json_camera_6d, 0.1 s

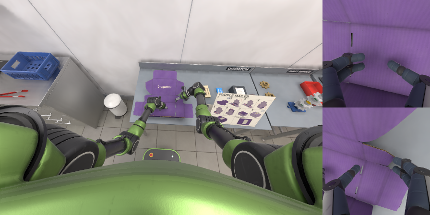R 185 -75 1021, -15 24 96, 94 -26 21, 75, tips 0 -46 146, 12 45 147, -12 45 147. L -25 7 1030, -16 20 97, 99 9 14, 46, tips 0 32 130, 12 -30 130, -12 -31 131. Base. Camera 943, 0 -44 -90
{"right": {"position": [0.185, -0.075, 1.021], "rotation": [-0.302, -0.934, 0.190, 0.942, -0.262, 0.210], "gripper": 0.075, "thumb": [0.000, -0.046, 0.146], "index": [0.012, 0.045, 0.147], "middle": [-0.012, 0.045, 0.147]}, "left": {"position": [-0.025, 0.007, 1.030], "rotation": [0.057, -0.975, 0.215, 0.986, 0.090, 0.143], "gripper": 0.046, "thumb": [0.000, 0.032, 0.130], "index": [0.012, -0.030, 0.130], "middle": [-0.012, -0.031, 0.131]}, "base": [0.000, 0.000, 0.000]}

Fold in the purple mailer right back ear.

{"right": {"position": [0.196, -0.079, 1.036], "rotation": [-0.409, -0.912, 0.009, 0.877, -0.391, 0.281], "gripper": 0.076, "thumb": [0.000, -0.047, 0.146], "index": [0.012, 0.046, 0.147], "middle": [-0.012, 0.046, 0.147]}, "left": {"position": [-0.025, 0.015, 1.043], "rotation": [0.056, -0.976, 0.211, 0.986, 0.088, 0.145], "gripper": 0.045, "thumb": [0.000, 0.032, 0.129], "index": [0.012, -0.030, 0.130], "middle": [-0.012, -0.031, 0.130]}, "base": [0.000, 0.000, 0.000]}
